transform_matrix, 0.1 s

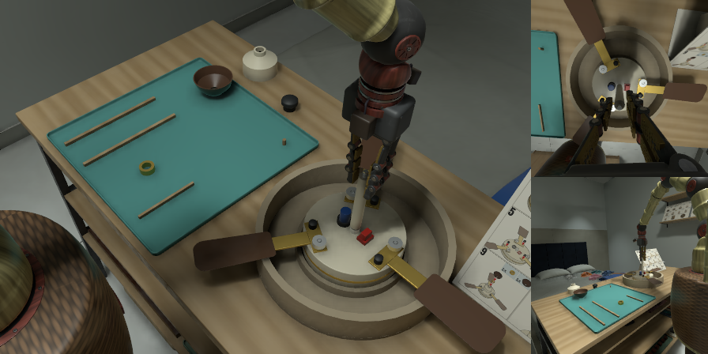R 617 -170 214, 0 0 -100, 21 -98 0, 28. Base. Camera 135 -542 868, 40 54 -74, 79 -61 -1
matrix: 0.979 0.205 0.002 0.617 0.205 -0.979 0.000 -0.170 0.002 0.000 -1.000 0.214; gripper: 0.028
base: 0.000 0.000 0.000

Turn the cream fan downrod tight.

matrix: 0.739 0.674 0.001 0.616 0.674 -0.739 0.002 -0.170 0.002 -0.001 -1.000 0.213
